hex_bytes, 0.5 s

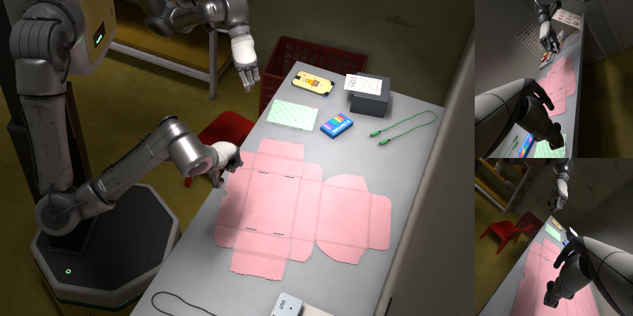R 7 1169 986, 21 98 2, 48 -13 87, 17, tips 16 28 123, 17 74 123, 7 47 81, -11 44 72. L 63 1168 1339, 19 98 -8, -18 12 98, 16, tips 16 -28 122, 18 -74 124, 7 -47 80, -11 -44 71. Base. Camera 2152, 2 74 67, 100 -3 0

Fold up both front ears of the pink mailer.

7FE7FA801800800800D5F8008008008008008008008008008008008008027FA800800800800D77800800800800800800800800800800800800A673257B0
